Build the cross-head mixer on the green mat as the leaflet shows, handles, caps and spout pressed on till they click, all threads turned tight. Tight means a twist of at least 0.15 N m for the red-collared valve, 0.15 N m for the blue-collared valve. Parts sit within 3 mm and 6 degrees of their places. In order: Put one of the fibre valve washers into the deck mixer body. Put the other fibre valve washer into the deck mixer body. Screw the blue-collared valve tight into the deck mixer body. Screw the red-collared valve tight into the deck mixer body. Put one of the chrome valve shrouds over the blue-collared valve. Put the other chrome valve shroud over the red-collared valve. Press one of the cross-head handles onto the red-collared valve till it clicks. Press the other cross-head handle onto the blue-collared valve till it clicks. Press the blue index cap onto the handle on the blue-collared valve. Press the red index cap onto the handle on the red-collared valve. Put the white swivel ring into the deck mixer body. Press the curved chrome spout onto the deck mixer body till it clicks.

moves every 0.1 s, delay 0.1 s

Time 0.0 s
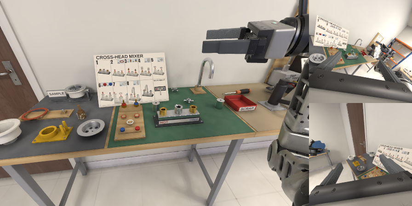C531 R529509334407507537536489593110e589576307 L439518286561507579575464445110e380547184 E470531

hold
B500500498
B500500491
B500500483
B500500474
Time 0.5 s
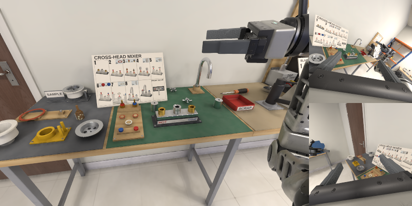C531 R529509334407507537536489593110e588576307 L439518286561507579575464445110e380547183 E470531

R501500500 B500500466
B500500458
L501500501 B500500451
B500500445
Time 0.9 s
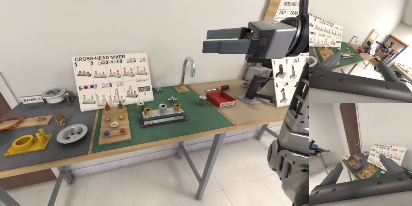C531 R529509334407507537536489593110e589576307 L439518286561507579575464445110e380547184 E470531

B500500439
B500500434
R501500500 B500500429
B500500425
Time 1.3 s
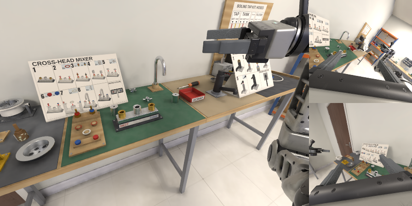C531 R529509334407507537536489593110e586576309 L439518286561507579575464445110e381547181 E470531

B500500422
B500500421
B500500420
B500500420
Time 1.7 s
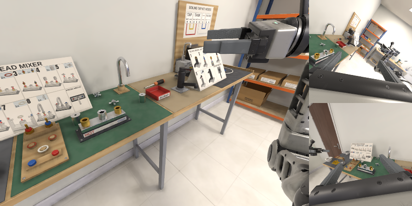C531 R529509334407507537536489593110e586576309 L439518286561507579575464445110e381547181 E470531

B500500420
B500500422
B500500425
B500500429
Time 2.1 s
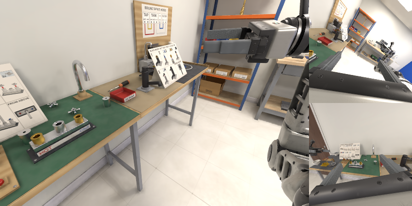C531 R529509334407507537536489593110e589576307 L439518286561507579575464445110e379547184 E470531

B500500433
B500500438
B500500443
B500500450
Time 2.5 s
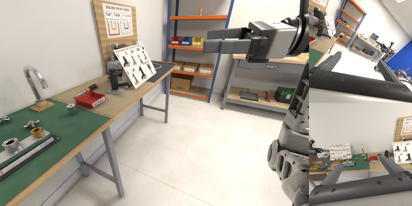C531 R529509334407507537536489593110e589576307 L439518286561507579575464445110e379547184 E470531

R499500500 B500500458
B500500465
B500500473
B500500481
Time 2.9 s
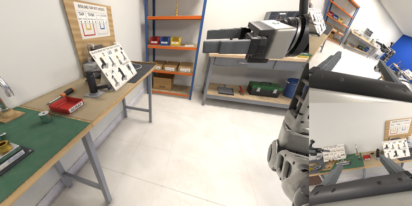C531 R529509334407507537536489593110e588576308 L439518286561507579575464445110e380547183 E470531

R499500500 L499500499 B500500490
B503500497
B512500500
B525500501
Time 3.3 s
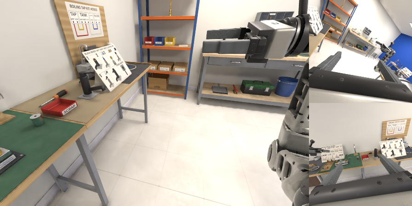C531 R529509334407507537536488593110e588576307 L439518286561507579576464445110e379547184 E470531

B538500500
B549500500
B556500500
B559500500
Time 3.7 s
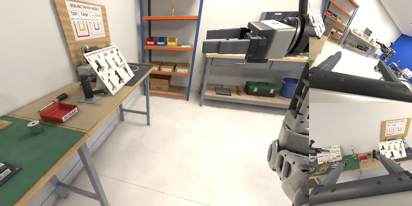C531 R529509334407507537536489593110e590576304 L439518286561507579576464445110e381547181 E470531

B559500500
B555500500
B547500500
B536500500
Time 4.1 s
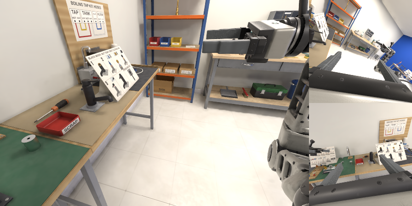C531 R529509334407507537536489593110e589576306 L439518286561507579575464445110e380547184 E470531

B523500500
hold
B501500506
B499500516
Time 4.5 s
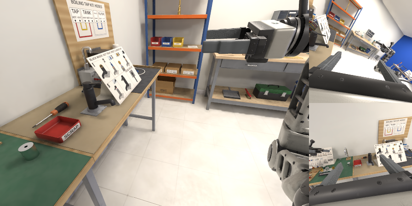C531 R529509334407507537536489593110e589576306 L439518286561507579575464445110e380547184 E470531

B500500528
R498500501 B500500539
L499500499 B500500549
B500500557
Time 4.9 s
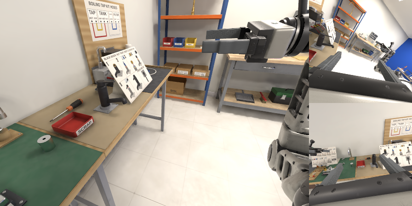C531 R529509334407507537536489593110e589576307 L439518286561507579575464445110e380547184 E470531

R499500500 B501500564
B501500570
B500500574
L500500499 B500500575
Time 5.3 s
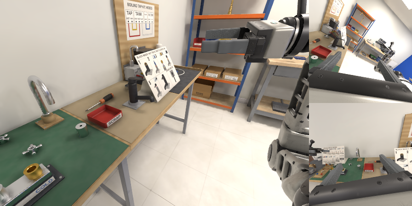C531 R528509334407507537536489593110e589576307 L438518286561507579575464445110e380547183 E470531

B500500575
B500500573
B500500569
B500500563
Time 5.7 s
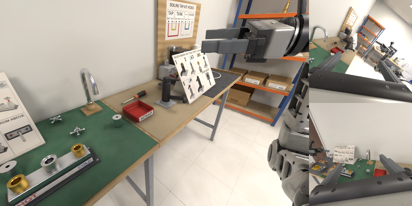C531 R528509334407507537536489593110e589576307 L438518286561507579575464445110e380547183 E470531

B500500555
B500500546
B500500536
R501500500 L501500501 B500500525
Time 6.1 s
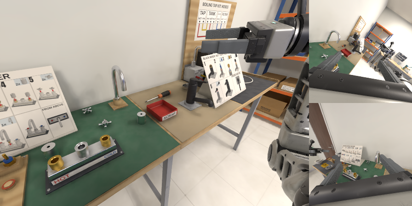C531 R528509334407507537536489593110e589576307 L438518286561507579575464445110e380547183 E470531

B500500513
R502500500
hold
hold
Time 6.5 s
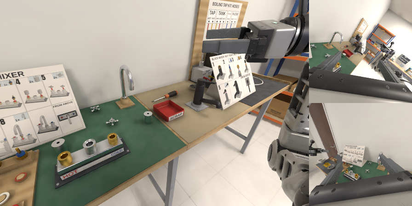C531 R529509334407507537536489593110e589576307 L439518286561507579575464445110e380547184 E470531

hold
E502501
E519509
E548522
E579535
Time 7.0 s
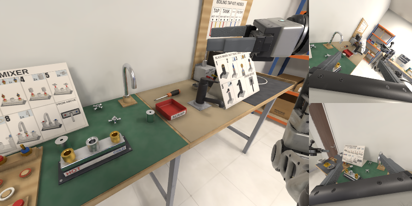C532 R533508332409507541540489591110e592576303 L441518289564507576573464442110e378547189 E472532

E596543
E592541
E567530
hold
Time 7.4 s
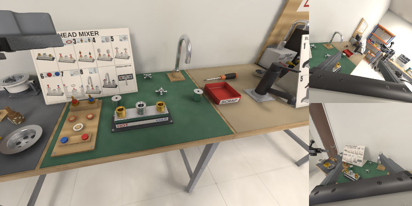C543 R572505312433507574573489567110e614572261 L470514309590507544543464417110e372543243 E496543

hold
hold
hold
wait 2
L499502501
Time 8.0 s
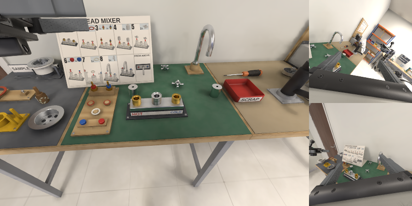C544 R577504308437507578577489563110e616572255 L475513311592507539539464415110e373542250 E499544

L495509508499497503500
L491519515499494506460
L488533520499492509460
L486544523498490511460
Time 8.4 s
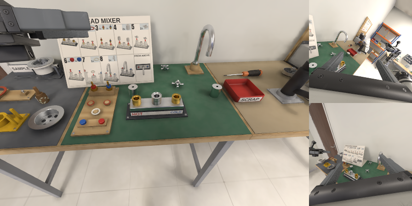C544 R577504308437507578577489563110e616572255 L472519315589513544546466418083e373542249 E499544

L485548523498489511471
L485548523498489511500
L484548522497489511500
L483548522497489511500
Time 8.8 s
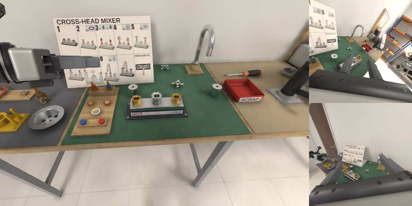C544 R577504308437507578577489563110e616572255 L465543327575530558566474429042e372541246 E499544

L483548522498489512500
L483547522498489512500
L483547523498489511500
L482547523498489511500
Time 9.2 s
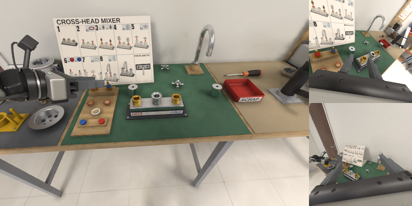C544 R577504308437507578577489563110e616572255 L458562335561543567578483440042e373546248 E499544

L482547522498490512500
L484546522498490512500
L488540521498490510500
L493531517499492508500
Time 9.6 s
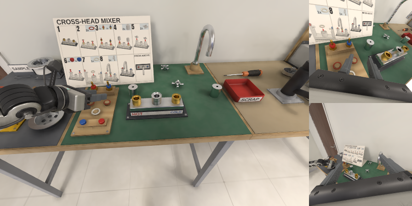C544 R577504308437507578577489563110e616572255 L451584346539554574589496455042e378559254 E499544

L497517509
L499505503
hold
hold
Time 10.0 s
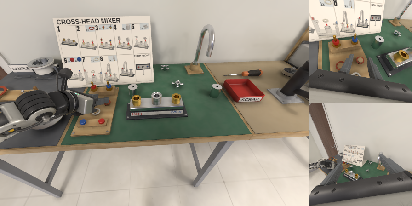C544 R577504308437507578577489563110e616572255 L450589349535556575591500458042e380562256 E499544

hold
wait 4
L503506504e503502505
L506512507500499501500
L506513508
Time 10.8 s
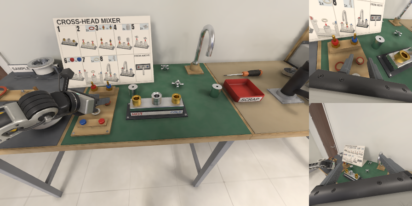C544 R577504308437507578577489563110e616572255 L451590350535556575591500458042e381562257 E499544

L504512506
L502509504
hold
L500501500
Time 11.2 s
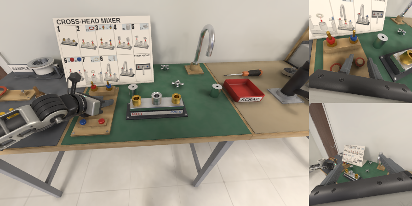C544 R577504308437507578577489563110e616571255 L452595353534556576591501459042e384566259 E499544

L500501500499500500483
hold
hold
hold
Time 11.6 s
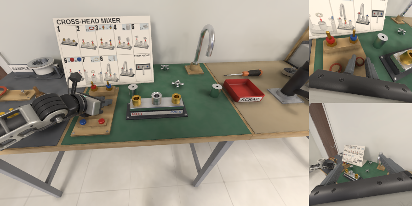C544 R577504308437507578577489563110e616571255 L452595353534557575591500459027e384566259 E499544

L500500500500500500496
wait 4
L499501500
hold
hold
L500501500500500500500
hold
L500500500
L500494500
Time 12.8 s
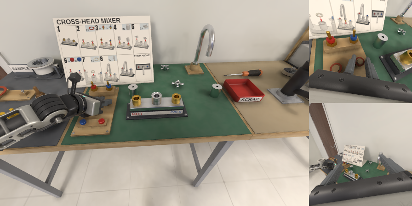C544 R577504308437507578577489563110e616572255 L452595353534556575591500459027e384566259 E499544

L502487500
L511478498500503500500
L522473495500505500500
L532473493500507500500
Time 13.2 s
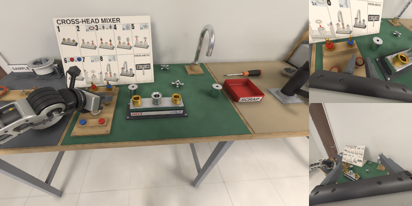C544 R577504308437507578577489563110e616572255 L455588352536557574590500456027e384565260 E499544

L540476491500508500500
L544479490500508500500e517503525
L544481489500508500500e520503526
L545483488500508499500e522504525
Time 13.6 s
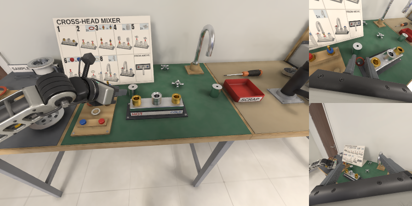C544 R577504308437507578577489563110e616572255 L475577347545557569583500445027e392566273 E499544

L546487488500508499500e525505525
L547491488500507500500e529506525
L547494487500507500500e531506523
L547500487500508500500e531507520
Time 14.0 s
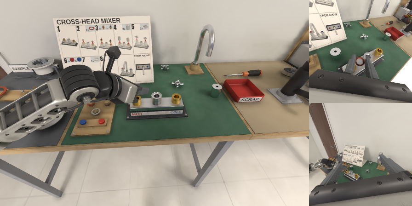C544 R577504308437507578577489563110e616572255 L494573342552556564578500437027e401568281 E499544

L546506489500508500500
L539510495500507500500
L529511501501505500500
L515508501500503499500
